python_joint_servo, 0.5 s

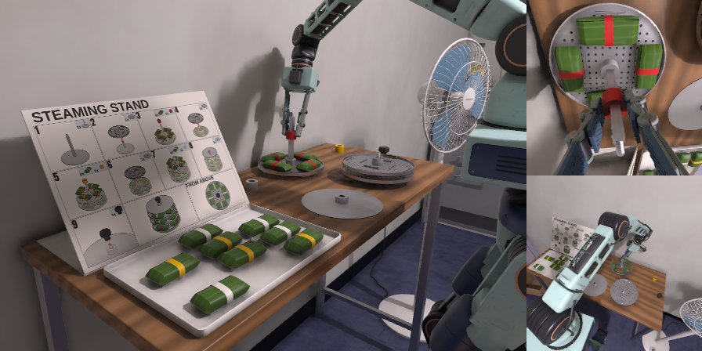R joints 16 58 -10 63 27 73 47, 611 -137 131, -6 34 -94, -99 -16 0, 29. Torso joints 403. Base. Camera 11 917 379, 53 -79 -31, -83 -56 1
arm.servo_j([0.283, 1.010, -0.175, 1.102, 0.472, 1.269, 0.823])
arm.gripper.move(0.029)
torso.move(0.403)
base.move(0.000, 0.000, 0.000)

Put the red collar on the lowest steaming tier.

arm.servo_j([0.290, 1.103, -0.160, 1.099, 0.486, 1.178, 0.792])
arm.gripper.move(0.020)
